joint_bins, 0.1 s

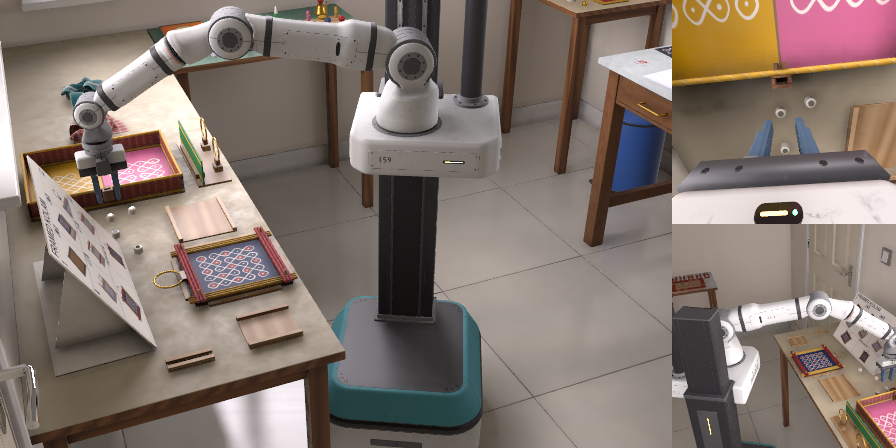R joints 78 74 49 0 59 -107, 205 -709 69, 0 2 -100, -47 88 2, 31. Torso joints 573. Base. Camera 1871 86 1037, -85 -12 -52, -13 99 -2

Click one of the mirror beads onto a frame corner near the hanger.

128 128 128 128 128 128 72 128 128 128 128
